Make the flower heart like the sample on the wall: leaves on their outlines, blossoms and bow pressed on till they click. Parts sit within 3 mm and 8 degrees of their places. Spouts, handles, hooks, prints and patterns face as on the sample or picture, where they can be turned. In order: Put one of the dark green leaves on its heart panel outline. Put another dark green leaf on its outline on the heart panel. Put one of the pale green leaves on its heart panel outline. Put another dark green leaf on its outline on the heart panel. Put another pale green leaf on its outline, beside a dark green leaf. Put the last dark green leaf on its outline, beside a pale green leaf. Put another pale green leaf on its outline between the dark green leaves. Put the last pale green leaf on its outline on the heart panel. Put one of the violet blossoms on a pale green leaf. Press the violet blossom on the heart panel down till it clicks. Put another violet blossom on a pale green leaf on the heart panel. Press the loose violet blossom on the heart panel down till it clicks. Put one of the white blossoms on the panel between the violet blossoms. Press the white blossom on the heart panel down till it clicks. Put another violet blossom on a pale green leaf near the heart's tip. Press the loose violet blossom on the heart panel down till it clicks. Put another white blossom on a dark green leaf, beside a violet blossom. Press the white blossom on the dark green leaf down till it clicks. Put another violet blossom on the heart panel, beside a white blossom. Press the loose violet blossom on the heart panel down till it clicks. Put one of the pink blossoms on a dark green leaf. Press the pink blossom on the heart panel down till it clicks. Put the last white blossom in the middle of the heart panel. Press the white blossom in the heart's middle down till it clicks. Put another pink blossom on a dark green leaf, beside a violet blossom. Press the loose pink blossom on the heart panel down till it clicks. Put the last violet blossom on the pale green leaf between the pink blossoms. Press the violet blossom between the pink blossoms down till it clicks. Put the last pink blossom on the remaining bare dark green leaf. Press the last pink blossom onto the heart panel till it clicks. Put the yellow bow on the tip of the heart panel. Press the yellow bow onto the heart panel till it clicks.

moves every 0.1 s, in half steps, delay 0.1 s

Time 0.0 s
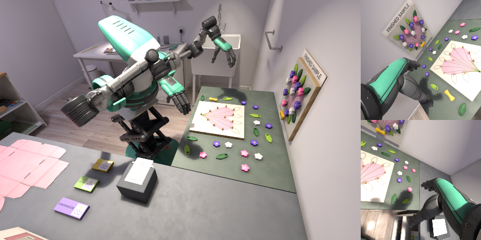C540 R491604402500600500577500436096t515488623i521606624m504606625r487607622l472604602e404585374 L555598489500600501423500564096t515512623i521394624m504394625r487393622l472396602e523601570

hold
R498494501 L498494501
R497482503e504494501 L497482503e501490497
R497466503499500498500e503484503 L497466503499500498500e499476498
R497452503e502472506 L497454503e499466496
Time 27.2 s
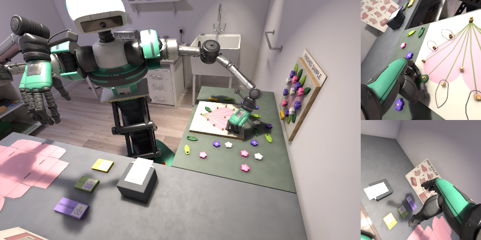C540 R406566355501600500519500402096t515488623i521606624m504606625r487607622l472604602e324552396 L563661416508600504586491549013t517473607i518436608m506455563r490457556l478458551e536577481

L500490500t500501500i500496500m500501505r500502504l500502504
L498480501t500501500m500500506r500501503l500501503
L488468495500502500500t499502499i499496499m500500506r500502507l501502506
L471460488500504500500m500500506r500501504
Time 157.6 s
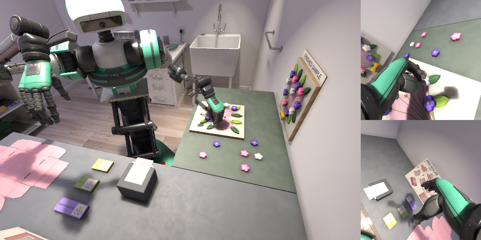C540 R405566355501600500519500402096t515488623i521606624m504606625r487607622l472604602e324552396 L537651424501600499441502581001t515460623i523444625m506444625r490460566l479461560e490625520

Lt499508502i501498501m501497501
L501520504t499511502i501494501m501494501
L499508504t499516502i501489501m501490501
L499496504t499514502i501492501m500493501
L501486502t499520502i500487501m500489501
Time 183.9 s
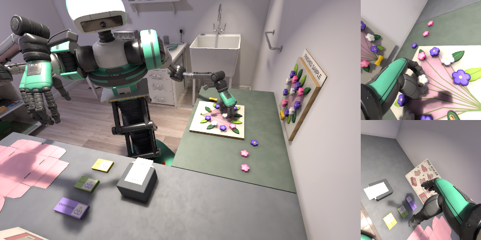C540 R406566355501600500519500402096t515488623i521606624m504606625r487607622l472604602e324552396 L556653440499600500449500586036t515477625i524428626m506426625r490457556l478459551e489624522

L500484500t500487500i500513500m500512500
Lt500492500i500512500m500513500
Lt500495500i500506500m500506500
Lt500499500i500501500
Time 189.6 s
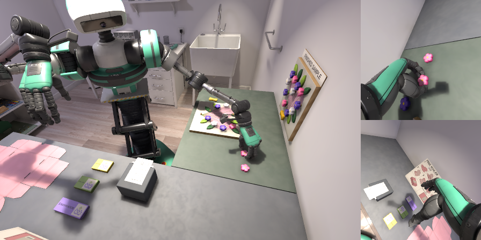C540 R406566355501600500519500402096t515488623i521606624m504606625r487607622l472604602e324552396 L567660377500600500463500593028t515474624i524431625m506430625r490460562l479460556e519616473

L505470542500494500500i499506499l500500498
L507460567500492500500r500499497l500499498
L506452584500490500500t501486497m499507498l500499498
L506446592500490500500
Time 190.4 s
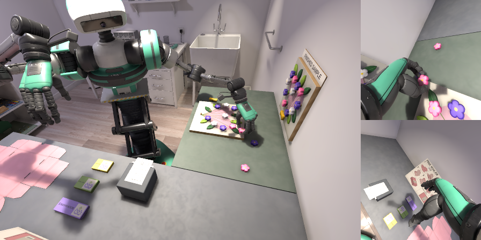C540 R406566355501600500519500402096t515488623i521606624m504606625r487607622l472604602e324552396 L568644403500600499453501588028t515474624i524431625m505430625r491459557l478458551e518614498

L505500595501490502500
L505500595500490500500
L505502595502488499500
L505502593502488499500
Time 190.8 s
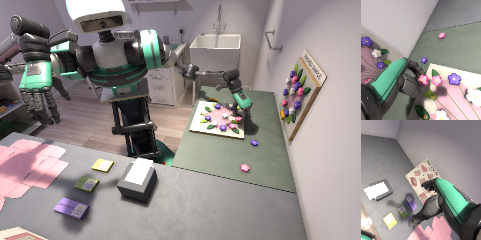C540 R406566355501600500519500402096t515488623i521606624m504606625r487607622l472604602e324552396 L568643422500600499446501584028t515474624i524431625m505430625r490458556l478458551e509618510

L505510587503490501500
L503518575501492502500
L502524552501494502500
L501526529
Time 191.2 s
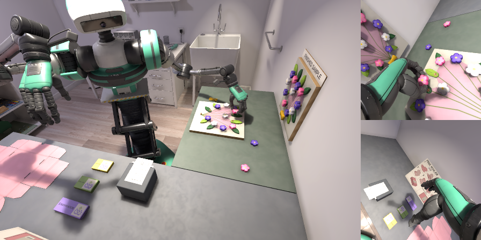C540 R406566355501600500519500402096t515488623i521606624m504606625r487607622l472604602e324552396 L569645440500600500440500580028t515474624i524431625m505430625r490458556l478458551e500620518

L502520512502498499500
L499514504
L500506500
L500502500
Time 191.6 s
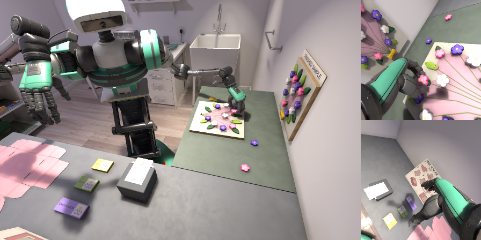C540 R406566355501600500519500402096t515488623i521606624m504606625r487607622l472604602e324552396 L569649444500600500439500579028t515474624i524431625m505430625r490458556l478458551e496621520

hold
L500500500
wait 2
L498504501500504500500
L499508503500506500500
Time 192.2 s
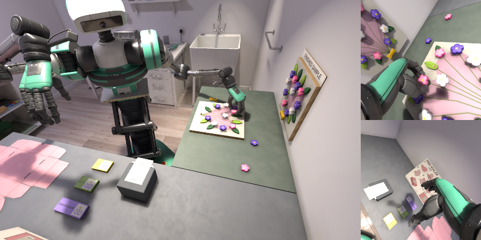C540 R406566355501600500519500402096t515488623i521606624m504606625r487607622l472604602e324552396 L569650444500600500439500579028t515474624i524431625m505430625r490458556l478458551e496621520

L499512503
L500512500
L499510498
L500508500
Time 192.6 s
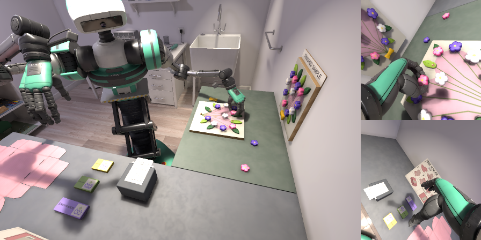C540 R406566355501600500519500402096t515488623i521606624m504606625r487607622l472604602e324552396 L569652444500600500441500581028t515474625i524432625m505431625r490458556l478458551e496621520

L500506500
hold
hold
hold
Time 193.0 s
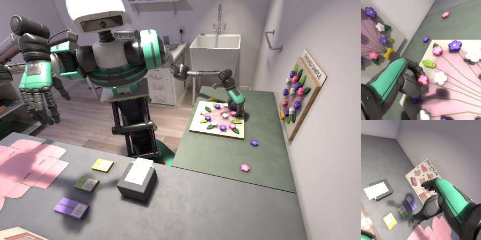C540 R406566355501600500519500402096t515488623i521606624m504606625r487607622l472604602e324552396 L569653444500600500441500581028t515474625i524432625m505431625r490458556l478458551e495622520

L500500500t500493498i499503499m500503499r500499500
L500502500t500501500i500501500m500501500r500500499
Li500499500m500499500r500501500
Lt500501500i500498500m500498500r500501500
Lt500501500i500497500m500497500
L500498500t500502500i500497500m500497500r500499500
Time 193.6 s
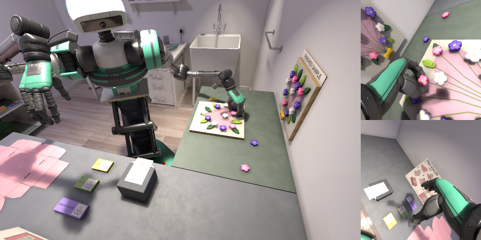C540 R406566355501600500519500402096t515488623i521606624m504606625r487607622l472604602e324552396 L569653444500600500441500581032t515476625i524430625m505429625r490459556l478458551e495622520

L499484503t500503500i500497500
L499472503t500496500i500502500m501503500r500501510l501503509
L499474503t500489500i500509500m501509500
L500484500t500487500i500511500m501512500
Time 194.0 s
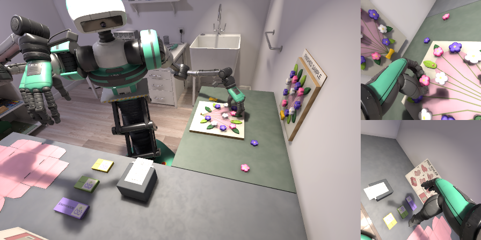C540 R406566355501600500519500402096t515488623i521606624m504606625r487607622l472604602e324552396 L569650444500600500441500581033t515476625i524428625m506428625r490460561l479460555e496621521

Lt500492500i500512500m500512500
Lt500495500i500505500m500505500
Li500505500m500505500
Lt500496499i500501500m500501500
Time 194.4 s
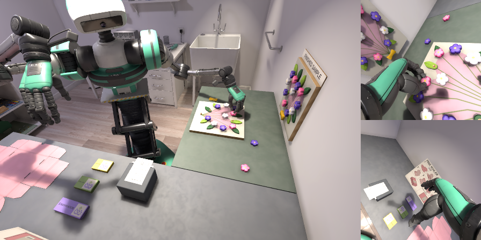C540 R406566355501600500519500402096t515488623i521606624m504606625r487607622l472604602e324552396 L569649444500600500441500581010t515465625i524440625m506440625r490460566l479461559e496621521

L500502500t501492497i499504499m500504498r500500498l500499498
Lt500499500i500501500m500501500r500501500l500499500
L500504500r500500501l500500501
L500506500r500500501
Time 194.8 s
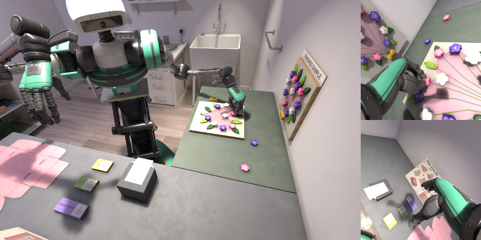C540 R406566355501600500519500402096t515488623i521606624m504606625r487607622l472604602e324552396 L569649444500600500441500581003t515461624i523443625m507443625r490460565l479460559e496621521

L500512500
L500516500
L500518500
L499522503
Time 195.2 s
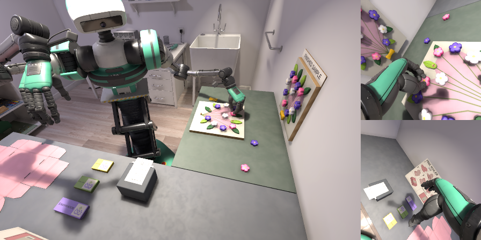C540 R406566355501600500519500402096t515488623i521606624m504606625r487607622l472604602e324552396 L569651444500600500441500581006t515464625i524443625m506443625r490460566l479461560e496621520

L501522502
hold
hold
L501510502t501506499i500495500m500494500
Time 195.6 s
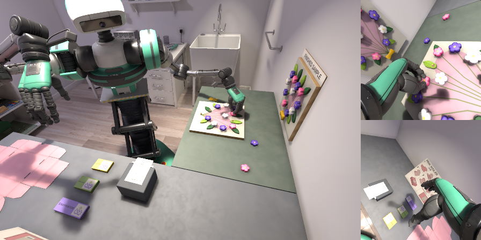C540 R405566355501600500519500402096t515488623i521606624m504606625r487607622l472604602e324552396 L569651444501600500441500581006t515463625i524443625m507443625r490460566l479461560e496621520

L501496502t501504499i500497500m500496500
L502486499t501511499i500491500m499490500
L501478497t500513500i500486500m499487500
L503470484t500514501i500485500m500486500
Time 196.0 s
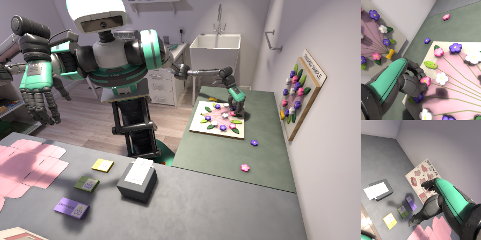C540 R406566355500600500519500402096t515488623i521606624m504606625r487607622l472604602e324552396 L569649444500600500441500581019t516470623i524437625m506436625r490460566l479461560e496621520

L507468464500502500500i500490500
L516478438500504500500i500496500
L522490419500504500500m500499500
L525496408
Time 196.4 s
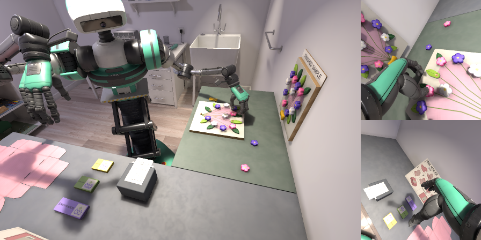C540 R406566355501600500519500402096t515488623i521606624m504606625r487607622l472604602e324552396 L571644435500600500442500582042t515482624i524424625m506424625r490460566l479461560e502619517

L525496406500504500500
L525498406
L524500404497504499500
L524512404497504499500
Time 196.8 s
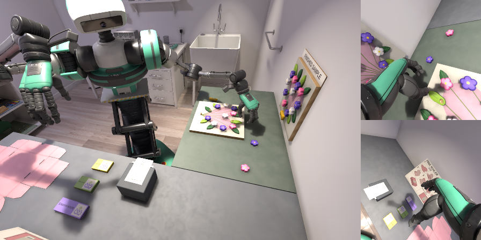C540 R406566355500600500519500402096t515488623i521606624m504606625r487607622l472604602e324552396 L576644419499600501444499583043t515482625i524424625m506424625r490460566l479461560e515615504

L522524405497504499500
L520534412
L517540423497502499500
L512536446
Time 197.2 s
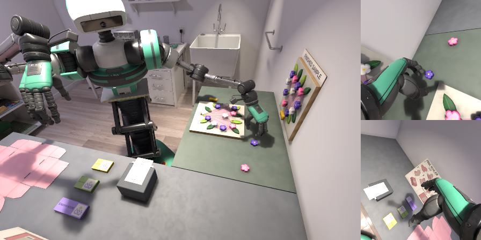C540 R406566355500600500519500402096t515488623i521606624m504606625r487607622l472604602e324552396 L582649398500600501446499584043t515482625i524424625m506424625r490460566l479461560e523611489

L507528468497502499500
L500522487
L499514496
L499508498500500500500
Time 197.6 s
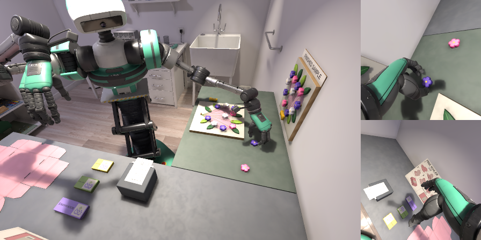C540 R406566355500600500519500402096t515488623i521606624m504606625r487607622l472604602e324552396 L584655392500600500447500585043t515482625i524424625m506424625r490460566l479461560e523611482

hold
hold
hold
hold
L499512503
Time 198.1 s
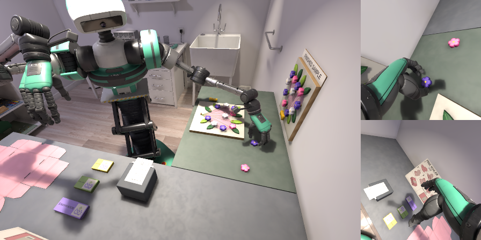C540 R406566355501600500519500402096t515488623i521606624m504606625r487607622l472604602e324552396 L584656392500600500447500585043t515482625i524424625m506424625r490460566l479461560e523611481

L498522501t500496500i500502500m500502500
L498524501t500494500i500505500m500505500
L500516500
Lt499495500i500504500m500505500
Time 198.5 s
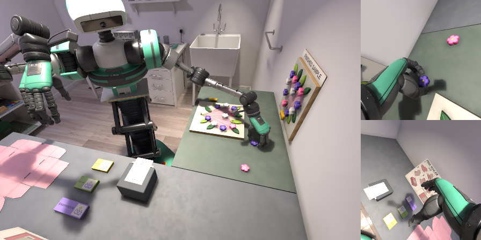C540 R406566355501600500519500402096t515488623i521606624m504606625r487607622l472604602e324552396 L583659392500600500447500585036t516478625i524427625m506427625r490460566l479461560e522612481

Lt499496500i500504500m500505500
Lt500496500i500504500m500505500
Lt500501500i500505500m500499500
Lt500496499i500501500m500501499
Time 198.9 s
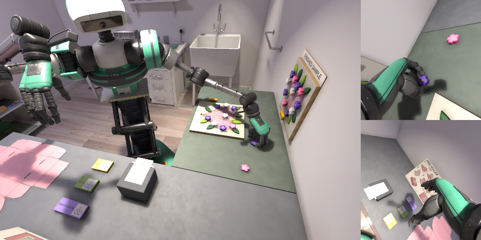C540 R406566355501600500519500402096t515488623i521606624m504606625r487607622l472604602e324552396 L583660392500600500447500585030t515476625i524431625m506431626r490460566l479461560e522613481

L500500500t501490498i499502500m500504499r500500498l500500498
Lt501484496i499504499m500507498r500500497l501500497
Lt501488498i499504499m500506499
L500498500i499506498r500500497l501499497
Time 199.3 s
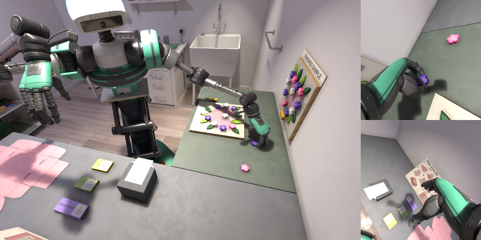C540 R406566355501600500519500402096t515488623i521606624m504606625r487607622l472604602e324552396 L584660392500600500447500585029t515475624i524431626m506431625r490460565l479461558e522613481

L498490507500498500500m500507498r500500497
L493480517500494500500l500500498e505494528
L482470542500484500500t501488497i500505499r500500497l500500498e499498555
L471460566500474500500e486506576
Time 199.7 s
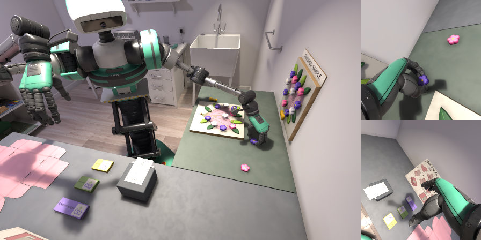C540 R406566355500600500519500402096t515488623i521606624m504606625r487607622l472604602e324552396 L583658393500600500445500584028t515475625i523432625m506431626r490460561l479460555e522612483

L462452584500468500500t501487497r500499497l500499498e474516582
L458448591503464501500t501486496i499506498m500507497r500499497l500499498
L458456593503462501500t501485496m500508497l500499498
L460466592503462501500r500499498l500499498
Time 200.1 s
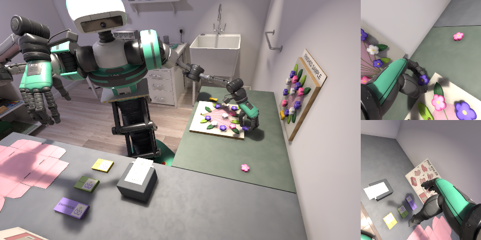C540 R406566355501600500519500402096t515488623i521606624m504606625r487607622l472604602e324552396 L574648411500600499426501568028t515474625i524432625m506431625r490459558l479459553e517615499

L460488586503466501500i499506499
L466506576503470501500r499499499
L475518554503478501500
L485520532503486501500
